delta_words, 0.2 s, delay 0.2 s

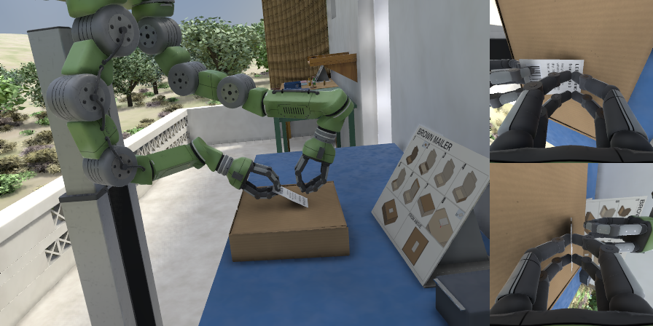R 43 411 1178, 85 51 -9, 51 -86 -5, 0, tips 18 -5 146, 18 6 146, -18 6 146, -18 -5 145. L 131 413 1171, -40 91 4, 91 41 -9, 0, tips 18 6 146, 18 -7 146, -18 -6 146, -18 7 146. Base. Camera 544, -3 26 96, 99 12 0

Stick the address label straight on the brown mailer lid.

R left 6 down 14 away 1 tipleft 1t500511494i500483491m500483491r500514493 L left 15 down 19 near 1 tipaway 0t500497499i500503499m500504499r500496499 B500500500
